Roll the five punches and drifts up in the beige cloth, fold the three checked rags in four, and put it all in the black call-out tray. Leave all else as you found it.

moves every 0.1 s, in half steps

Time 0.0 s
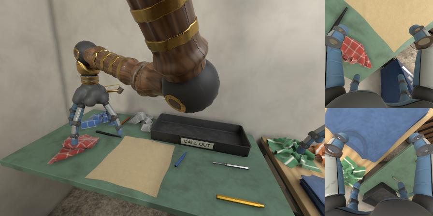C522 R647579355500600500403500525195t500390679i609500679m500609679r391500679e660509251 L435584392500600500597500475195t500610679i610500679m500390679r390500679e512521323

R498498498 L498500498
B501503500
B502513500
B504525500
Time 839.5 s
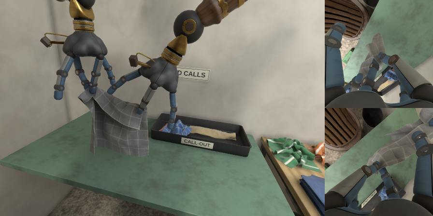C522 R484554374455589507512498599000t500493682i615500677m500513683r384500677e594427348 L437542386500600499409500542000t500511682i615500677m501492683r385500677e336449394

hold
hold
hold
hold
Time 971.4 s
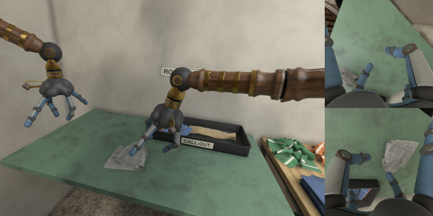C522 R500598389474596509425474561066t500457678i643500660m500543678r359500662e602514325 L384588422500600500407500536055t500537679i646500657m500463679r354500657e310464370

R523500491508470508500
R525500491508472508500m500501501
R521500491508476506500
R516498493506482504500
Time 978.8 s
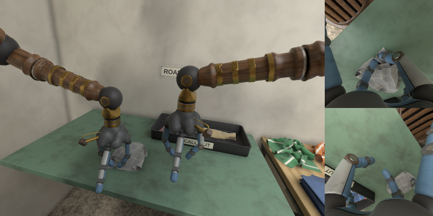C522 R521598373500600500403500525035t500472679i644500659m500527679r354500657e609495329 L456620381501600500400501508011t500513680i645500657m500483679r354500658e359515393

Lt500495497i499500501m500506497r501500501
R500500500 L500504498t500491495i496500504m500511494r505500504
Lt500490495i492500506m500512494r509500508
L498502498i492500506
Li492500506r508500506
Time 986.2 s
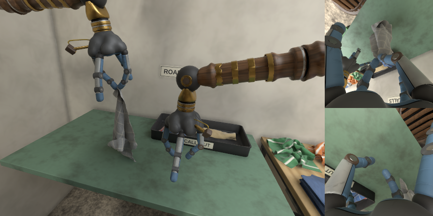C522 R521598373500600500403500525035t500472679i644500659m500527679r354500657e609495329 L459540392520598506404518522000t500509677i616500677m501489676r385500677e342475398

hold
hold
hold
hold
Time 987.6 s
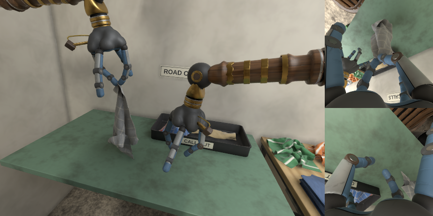C522 R520594375484599500410486542035t500472679i644500659m500527679r354500657e614498318 L459536393522597507405520523000t500509677i616500677m501489676r385500677e340474398

R496480506499526524500 L502478506502498496500
R494480506499526524500 L500478504502498496500
R494480508499526524500 L500480504502500496500
R494480508499526524500 L500478504502500496500
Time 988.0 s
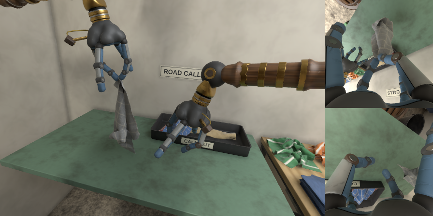C522 R518590377469595503423473557035t500472679i644500659m500527679r354500657e617504305 L460532395525597508405522522000t500509677i616500677m501489676r385500677e339473397

R494480506499526526500 L500478504502500496500
R494480506499526526500 L500480502e498488500
R494480504499526524500e497526448 L500480502502500496500e496486500
R492482504497526524500 L500478504504500496500e498490498
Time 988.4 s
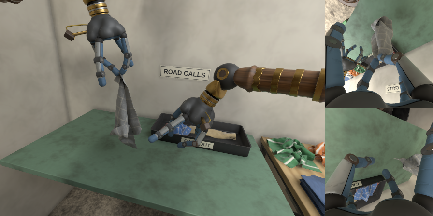C522 R516585379452587509442461571035t500472679i644500659m500527679r354500657e617510292 L460528396527596509406524522000t500509677i616500677m501489676r385500677e337470396

R492482506493524526500 L500480504
R492482506491520526500 L500480504502500496500
R492480506487518525500 L500480504
R490482503485518525500 L500482502502500498500
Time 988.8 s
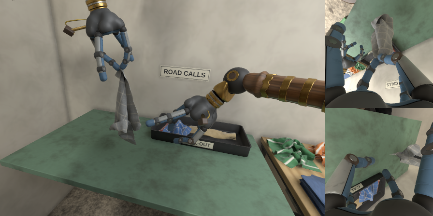C522 R514580381437577513466458584035t500472679i644500659m500527679r354500657e615517284 L460523397529595511406526523000t500509677i616500677m501489676r385500677e337469396

R490482505484518527500 L500480502502500498500
R492482506484518527500 L500480502502500498500
R490482503483516525500 L500480502502500498500
R488482503483516525500e483524485 L500480502502500498500
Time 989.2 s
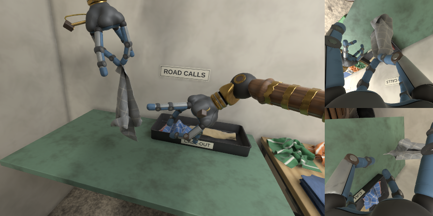C522 R512576382425564513486464592035t500472679i644500659m500527679r354500657e611523280 L461519398531594513407527524000t500509677i616500677m501489676r385500677e336467396

R490484503484518527500e479526481 L500480502502500498500
R488484503484518527500e477532479 L500480502502500498500
R488482503485518525500 L500480502502500498500
R488482503485516525500 L500480502502498498500
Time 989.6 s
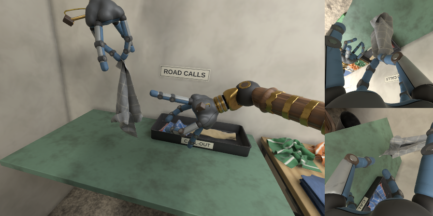C522 R509572384415550517505476597035t500472679i644500659m500527679r354500657e607529275 L461515399532594514407528524000t500509677i616500677m501489676r385500677e336465395

R488482503482516527500 L500480502502498498500
R486484503485516525500 L500482502502500498500
R490486501489514519500 L500484500502500498500
R492490500491510514500 L498488500502500498500
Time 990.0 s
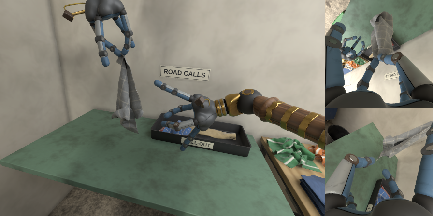C522 R506568385410537522520489597035t500472679i644500659m500527679r354500657e602535270 L461511400533593516407529524000t500509677i616500677m501489676r385500677e336463395

R496494498496506508500
hold
hold
hold
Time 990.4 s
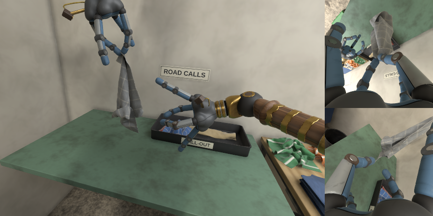C522 R506567385409534524523492597035t500472679i644500659m500527679r354500657e600537268 L461510401533593516407529524000t500509677i616500677m501489676r385500677e335463395

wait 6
L498498498
hold
hold
hold
R494498502500500502500t500505500i502500498m500496500
R488498505500500504500
R479498509500500508500
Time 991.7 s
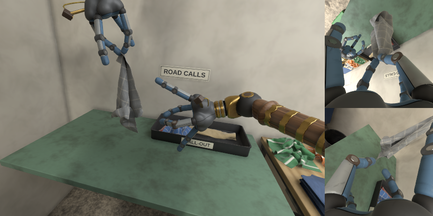C522 R505567386409533524523492597030t500476679i644500660m500525679r354500657e600538269 L461510400533593516407529524000t500509677i616500677m501489676r385500677e335463395

R473498511499500510500t500502499i501500499m500495498r501500501
R471498512497500512500t500499500i502500498m500499500r501500500
R471498512497502512500t500500501i503500497
R471500510499502512500t500500501i504500496r499500499
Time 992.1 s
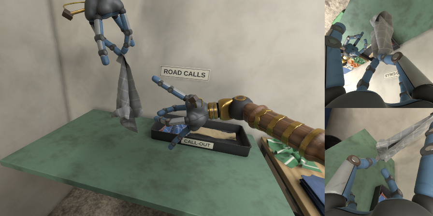C522 R500567388406526523523496597026t500477678i643500660m500522678r356500659e595543272 L461510401533593516407529524000t500509677i616500677m501489676r385500677e335463395

R471500510499502514500r495500496e475522515
R469498510499502514500r495500496e475522517
R469498510499502512500e469524514
R471500510499500510500e471522514
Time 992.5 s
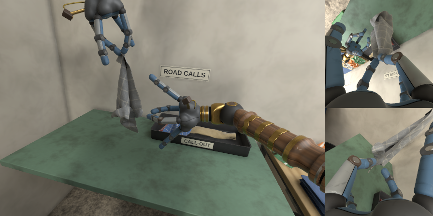C522 R492567392404516525525499597026t500477679i643500660m500523679r354500658e589548274 L461510401533593516407529524000t500509677i616500677m501489676r385500677e335463395

R471500510500500506500
R471500508500500504500
R469498508502500504500
R469500508502502504500
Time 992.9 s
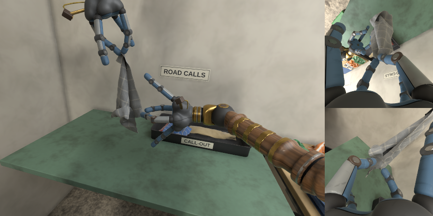C522 R486567394404512524524500597026t500477679i643500660m500523679r355500659e584551277 L461510401533593516407529524000t500509677i616500677m501489676r385500677e335463395

R472500506502502504500
R478502503
R484502501500500502500
R492500500
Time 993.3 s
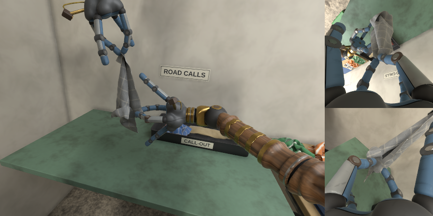C522 R481567396404509525525500597026t500477679i643500660m500523679r355500659e581554279 L461510401533593516407529524000t500509677i616500677m501489676r385500677e335463395

hold
R500498498
R500498498
Rt500503500i503500497m500497500
Rt500506500m500495500
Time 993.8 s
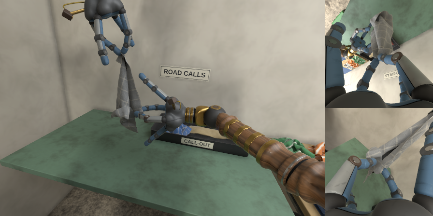C522 R480567396404509525525500597025t500478679i643500660m500522679r355500659e580554279 L461510401533593516407529524000t500509677i616500677m501489676r385500677e335463395

Rm500495500
Rt500506500m500495500
Rt500506500m500494500
Rt500506500m500494500
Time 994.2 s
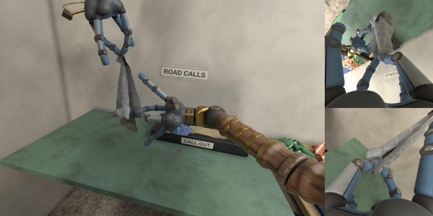C522 R480567396404509525525500597012t500485679i642500661m500517679r355500659e580554279 L461510401533593516407529524000t500509677i616500677m501489676r385500677e335463395

Rt500506500m500494500
Rt500506499m500494499
Rt500506499m500494499
Rt500506500m500494500
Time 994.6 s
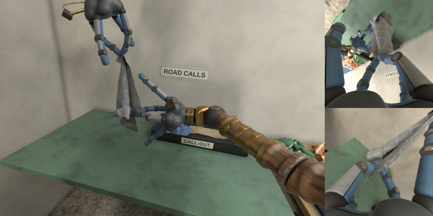C522 R480567396404509525525500597001t500491679i642500661m500511680r355500659e580554279 L461510401533593516407529524000t500509677i616500677m501489676r385500677e335463395

Rt500507500m500492501
hold
Rt500510495i503500498m500487493r500500499
Rt500515493i499500501m500479489r504500503
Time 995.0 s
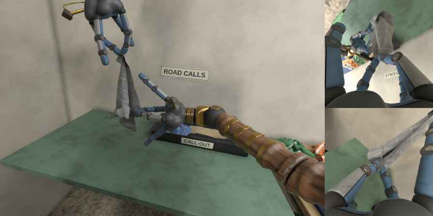C522 R480567396404509525525500597000t500492682i643500660m500511684r357500660e580554279 L461510401533593516407529524000t500509677i616500677m501489676r385500677e335463395

Rt500518491i494500505m500476487r508500506
Ri492500506m500475487r508500506
Ri491500507r505500504
Ri492500506r502500501
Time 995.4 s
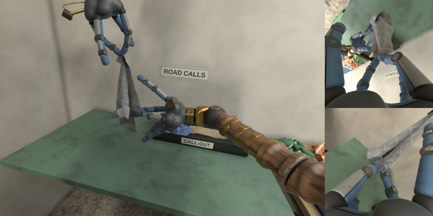C522 R480567396404509525525500597000t500493682i635500667m500512684r370500671e580554279 L461510401533593516407529524000t500509677i616500677m501489676r385500677e335463395

Ri492500505
Ri494500504r501500500
Ri497500502r505500503
Ri495500503r507500504
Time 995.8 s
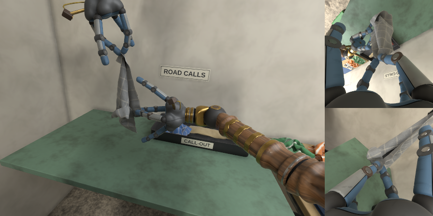C522 R480567396404509525525500597000t500493682i628500671m500512684r371500671e580554279 L461510401533593516407529524000t500509677i616500677m501489676r385500677e335463395

Ri496500502r507500504
Ri498500501
Ri498500501r504500502
Ri497500501r504500502
hold
Ri497500501r503500501
Ri496500502
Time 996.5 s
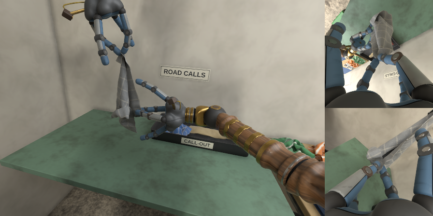C522 R480567396404509525525500597000t500493682i621500675m500512684r382500676e580554279 L461510401533593516407529524000t500509677i616500677m501489676r385500677e335463395

Ri495500502r502500501
Rr502500501
Ri497500501
hold
R502494496500500496500r501500500 L496498496
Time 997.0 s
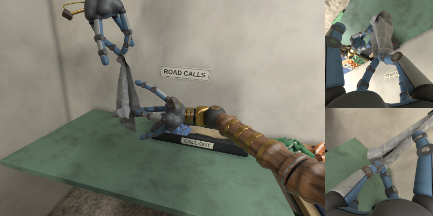C522 R480567396404509525525500597000t500493682i616500677m500512684r384500677e580554279 L461510401533593516407529524000t500509677i616500677m501489676r385500677e335463395

R504490492498500492500 L492498496498502502500
R509484490497500486500 L486500495498502504500
R513480487497500482500e555456515 L482500495498502504500
R513476485495500480500 L482500495498502504500
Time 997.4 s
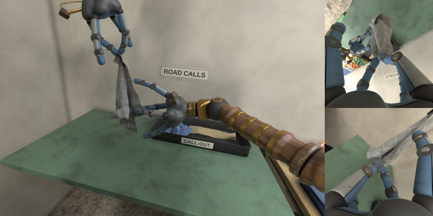C522 R482565395405517525525500597000t500493682i616500677m500512684r385500677e589547280 L459510400532594515407528524000t500509677i616500677m501489676r385500677e334463394

R511476485495500480500 L482500495498502504500
R511476485495500480500 L482500493498502504500
R511476485495500480500 L480500493496502506500
R511476485495500480500 L480500493e494490494
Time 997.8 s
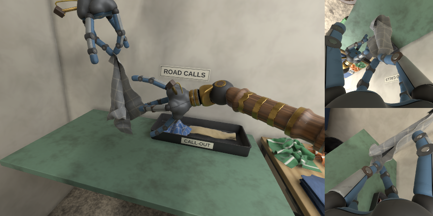C522 R485560391409535524525500597000t500493682i616500677m500512684r384500677e601535284 L454511399529595512407525525000t500509677i616500677m501489676r385500677e331462392

R511476485495500480500 L482502491498502504500
R509476482495500480500 L483502489498502506500
R509474482495500480500 L482502491498500506500
R509474480495498480500 L483504489496500506500
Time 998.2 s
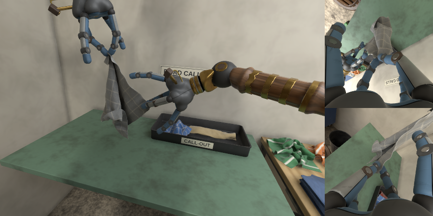C522 R488555388416550522526500597000t500493682i616500677m500512684r384500677e611521290 L450512398525596510406522526000t500509677i616500677m501489676r385500677e329461390

R509474480495498480500 L481508487496500506500
R507472478495500478500 L481510487496498506500
R507470478495500478500e526430540 L481512485496498506500
R507472476495500480500 L481512485496498508500
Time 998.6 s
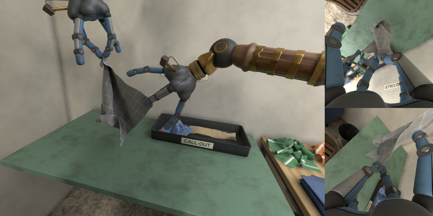C522 R490550384426564520525499597000t500493682i616500677m500512684r384500677e617507298 L446514395521597507405519524000t500509677i616500677m501489676r385500677e328461389

R507472478495500480500 L483514485496498508500
R505472476493498480500 L485516483496498506500
R503472478493498480500 L485516483496498506500
R501472478495500480500 L485516483496498506500
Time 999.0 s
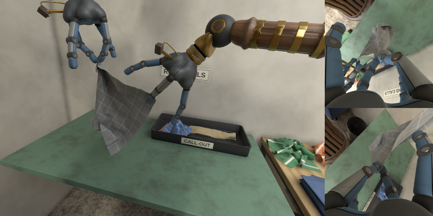C522 R492545379437576516525500597000t500493682i616500677m500512684r384500677e620494306 L442518392516599504404515522000t500509677i616500677m501489676r385500677e327461389

R499470478495500480500 L485518483496498506500
R499470478495500478500 L487520481498498506500
R499470480495500478500 L489522481498498508500
R499472478495500480500e487434555 L489522481498496508500e506498504
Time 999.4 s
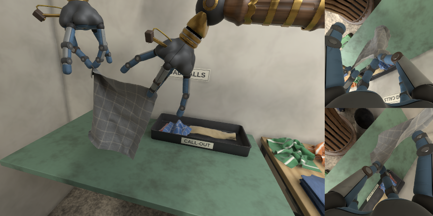C522 R492538375450586514525499597000t500493682i616500677m500512684r384500677e619481317 L439523388512599501403511520000t500509677i616500677m501489676r385500677e327462389

R499472478493498480500 L489524483498496506500e502500502
R497470478493498480500 L489526481498498506500
R495472480495500480500 L491526481498498506500
R497478484497500484500 L493520484498498506500
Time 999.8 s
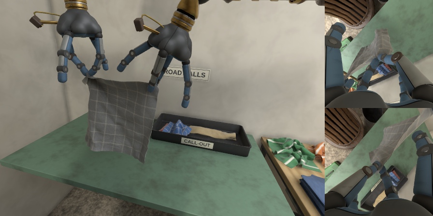C522 R492533370464593510525499597000t500493682i616500677m500512684r384500677e615466328 L437529385507600500402507518000t500509677i616500677m501489676r385500677e328463389

R497486486497500488500 L497514488498498504500
R498492492 L500506492
L500502496
hold
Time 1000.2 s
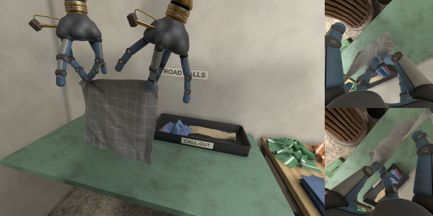C522 R492531369470595509525499597000t500493682i616500677m500512684r384500677e613462333 L436531384505600499402505517000t500509677i616500677m501489676r385500677e329463390

hold
hold
hold
hold
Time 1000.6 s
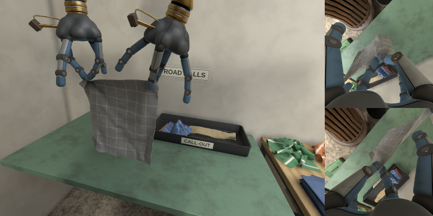C522 R492531369469595508525499597000t500493682i616500677m500512684r384500677e613462333 L436531384505600499402505517000t500509677i616500677m501489676r385500677e328464390

hold
hold
hold
hold
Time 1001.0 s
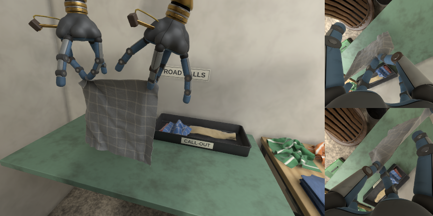C522 R492531369469595508525499597000t500493682i616500677m500512684r384500677e613462333 L436531384505600499402505517000t500509677i616500677m501489676r385500677e328464390

hold
hold
hold
hold
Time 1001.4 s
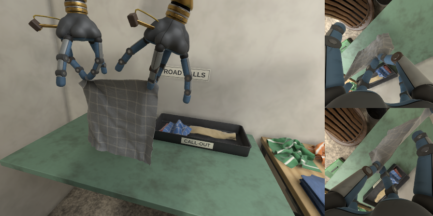C522 R492531369469595508525499597000t500493682i616500677m500512684r384500677e613462333 L436531384505600499402505517000t500509677i616500677m501489676r385500677e328464390

hold
hold
hold
hold
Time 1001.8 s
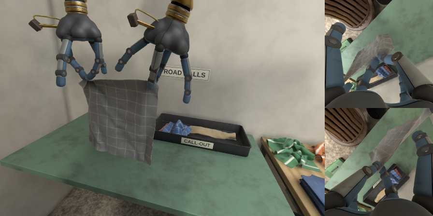C522 R492531369469595508525499597000t500493682i616500677m500512684r384500677e613462333 L436531384505600499402505517000t500509677i616500677m501489676r385500677e328464390

hold
hold
hold
hold
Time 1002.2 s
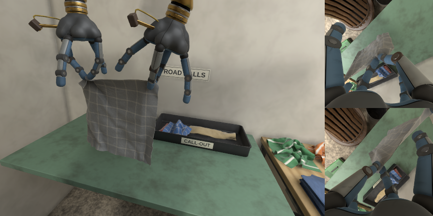C522 R492531369469595508525499597000t500493682i616500677m500512684r384500677e613462333 L436531384505600499402505517000t500509677i616500677m501489676r385500677e328464390

hold
hold
hold
hold
hold
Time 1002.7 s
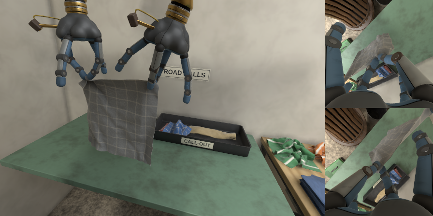C522 R492531369469595508525499597000t500493682i616500677m500512684r384500677e613462333 L436531384505600499402505517000t500509677i616500677m501489676r385500677e328464390

hold
R502508496 L500506498
R502518498498500498500 L500516498
R502528500 L500528500
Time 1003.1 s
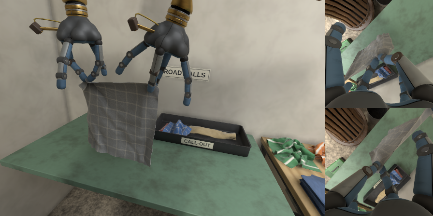C522 R493533369470595508525500597000t500493682i616500677m500512684r384500677e613463333 L436533384505600498402505517000t500509677i616500677m501489676r385500677e328465390

R502536502 L500538502
R502542506 L502540506
R503540510500500498500e496520506 L503538510
R505536514e494512508 L505536514e510516505
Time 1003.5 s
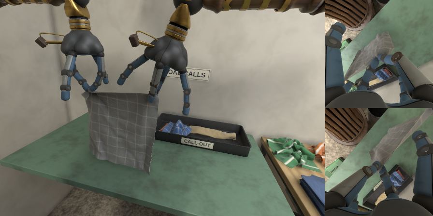C522 R493542371471595507525500597000t500493682i616500677m500512684r384500677e612468334 L436541386505600498402506517000t500509677i616500677m501489676r385500677e329471389

R507534518500502498500e492514508 L505534520
R507534522500502498500 L507534520
R507534520500500498500 L507534520
R507534522 L507532522
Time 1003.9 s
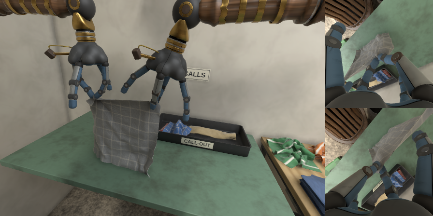C522 R495551376472596507525501597000t500493682i616500677m500512684r384500677e611472335 L438550391505600498402505517000t500509677i616500677m501489676r385500677e330475390

R507532522 L507532524
R507530524500500498500 L507532524
R507532524 L507532524
R507532524e491510510 L507530524
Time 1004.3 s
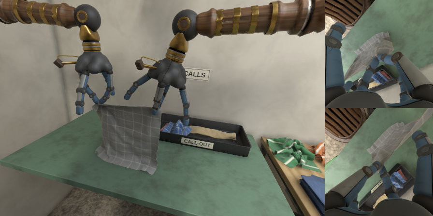C522 R496558382473596506525501597000t500493682i616500677m500512684r384500677e609476336 L439558397505600498402505517000t500509677i616500677m501489676r385500677e332479391

R509530527 L507528526
R509528527 L507530526
R509528527 L509530527
R509528527500500498500 L509528527e519506511
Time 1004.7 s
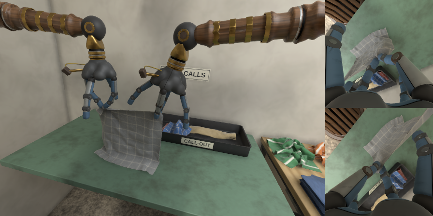C522 R498565389473596506525501597000t500493682i616500677m500512684r384500677e608479337 L441565404505600498402505517000t500509677i616500677m501489676r385500677e334483392

R509528527 L509528527e517506511
R508528529 L506528528502498500500e516516507
R508528529 L508526529e518518507
R508526529502500498500 L508524529
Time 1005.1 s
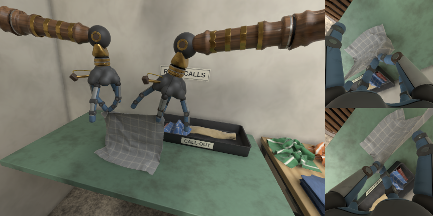C522 R499571395474596506525501597000t500493682i616500677m500512684r384500677e606482339 L442571410505600498401505516000t500509677i616500677m501489676r385500677e337485393

R508526529 L508526529
R508526531 L508526531
R508526531500502498500 L508524531
R508524531e485506517 L508524531
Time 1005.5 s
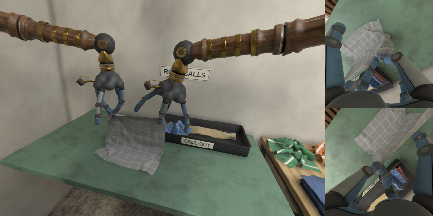C522 R501578403475597506525501597000t500493682i616500677m500512684r384500677e603485342 L445577418505600498401505516000t500509677i616500677m501489676r385500677e341488395

R508522531 L508524533
R510522533 L508522533
R510520535500500498500 L510520533
R510518535 L510518535
